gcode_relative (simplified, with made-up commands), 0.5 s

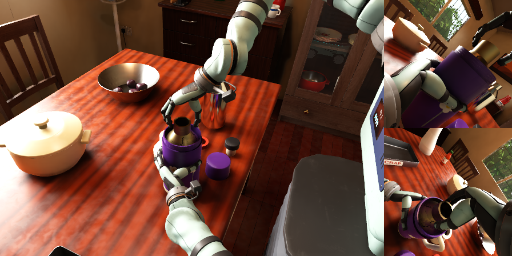R 450 -113 236, 0 0 -100, 92 38 0, 52, tips 13 6 105, 18 70 106, 4 72 105. L 447 -104 128, -4 -100 3, -100 4 0, 81, tips 14 13 102, 19 -97 98, 4 -98 100. Base. Camera 227 407 674, 28 -73 -63, -92 -38 4

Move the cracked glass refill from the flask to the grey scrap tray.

T1 G91 G1 X0.2 Y0.6 Z-1.7 A0.0 B0.0 C0.0 S36.9
T1 M100 (thumb) 0.2 5.8 0.0
T1 M100 (index) -0.1 -7.1 -0.3
T1 M100 (middle) 0.0 -8.4 0.1
